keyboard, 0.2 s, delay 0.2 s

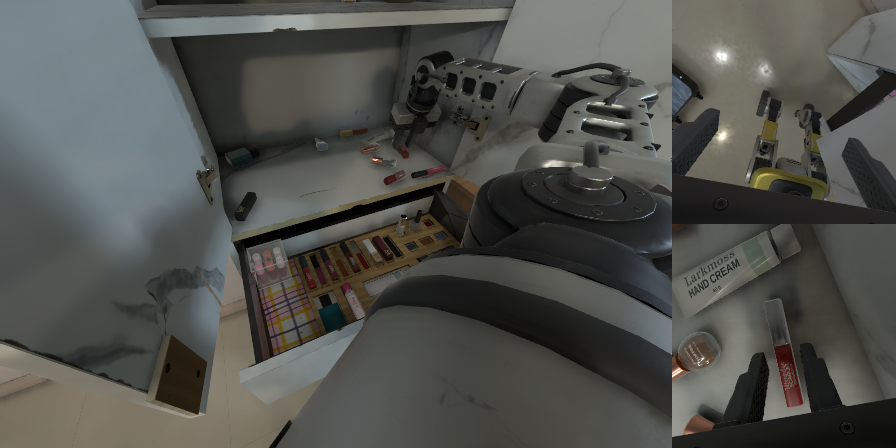R 192 317 648, -7 94 34, 98 0 21, 29. L -371 44 14, 1 100 1, 57 -2 82, 110. Base. Head -50 45. Camera 1314, 0 71 71, 100 0 0

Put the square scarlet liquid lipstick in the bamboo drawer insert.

-
